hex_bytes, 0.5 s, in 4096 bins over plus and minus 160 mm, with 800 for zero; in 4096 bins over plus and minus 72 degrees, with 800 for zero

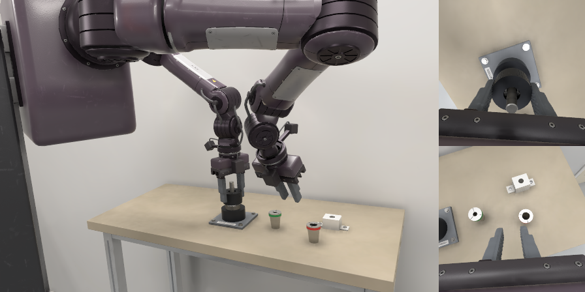R 155 302 855, 35 86 37, 73 0 -68, 27. L 15 356 1037, 0 100 0, 79 0 61, 56. Base. Camera 434, -1 19 98, 100 7 0

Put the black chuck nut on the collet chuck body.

800800800800800800C197FB80B80180080AE99942800800800
